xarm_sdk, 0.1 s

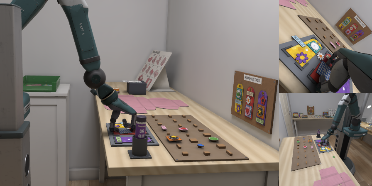R 118 -438 -2, 0 -1 -100, 10 -99 0, 25, tips 16 19 107, 16 75 107, 6 44 69. Base. Camera -988 -300 343, 97 -17 -17, -16 -99 4
arm.set_servo_cartesian([118.0, -438.1, -2.1, 179.7, 0.2, 5.8])
arm.set_gripper_position(224)
arm.move_thumb(16.2, 19.1, 106.5)
arm.move_index(16.3, 75.1, 107.2)
arm.move_middle(6.4, 43.6, 69.3)
base.move(0.0, 0.0, 0.0)

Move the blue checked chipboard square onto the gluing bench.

arm.set_servo_cartesian([117.7, -437.1, -1.2, 179.8, 0.3, 5.8])
arm.set_gripper_position(190)
arm.move_thumb(16.2, 22.1, 105.5)
arm.move_index(16.3, 72.8, 107.1)
arm.move_middle(6.4, 43.6, 66.3)
